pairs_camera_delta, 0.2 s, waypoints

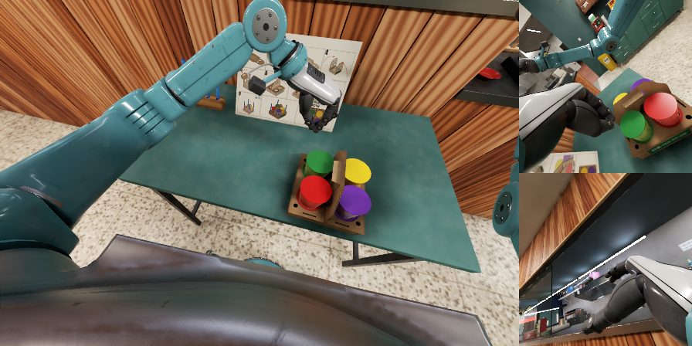R 374 -366 285, -89 -38 23, 31 -90 -29, 91, tips 15 -6 124, 21 100 125, 4 100 125. L 131 -113 413, 14 53 84, -97 -10 22, 0, tips 14 -43 123, 22 -51 125, 4 -53 124. Base. Camera 533, 0 -51 -86

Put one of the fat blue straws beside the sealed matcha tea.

R: position x=-1 y=-1 z=+1 thumb thumb_x=+0 thumb_y=+0 thumb_z=+0 middle middle_x=+0 middle_y=+0 middle_z=+0 | L: position x=+0 y=-1 z=+1 rotation rx=-0.1 ry=+0.0 rz=+0.0 grip=+1 thumb thumb_x=+1 thumb_y=-3 thumb_z=-1 index index_x=+0 index_y=+3 index_z=-1 middle middle_x=+0 middle_y=+0 middle_z=+0 | base forward=+35 left=+43 turn_left=+2.4
